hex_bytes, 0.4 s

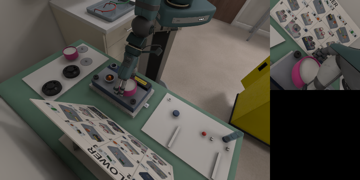R -8 446 341, -2 100 1, -52 -1 -86, 92, tips 16 -9 123, 24 98 126, 6 99 126. Base. Camera 563, 5 81 58, 100 -6 0

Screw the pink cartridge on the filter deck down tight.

81E7BD8097C962E57214E7D082880D800800800800800800800800800
